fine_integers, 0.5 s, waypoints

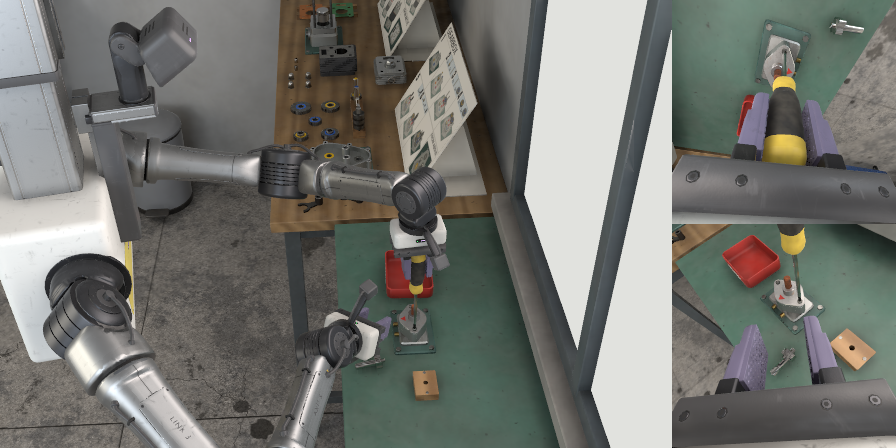R 507 -136 155, 64 64 -42, 71 -70 0, 36. L 610 -62 207, 0 0 -100, -100 8 0, 29. Base. Camera 249 -1225 1280, 14 77 -62, 98 -21 -4
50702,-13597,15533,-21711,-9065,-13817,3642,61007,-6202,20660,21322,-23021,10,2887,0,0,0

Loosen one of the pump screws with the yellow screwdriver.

50679,-13556,15529,-21709,-9061,-13816,3642,61005,-6242,21275,20716,-23680,54,14,0,-4,-1
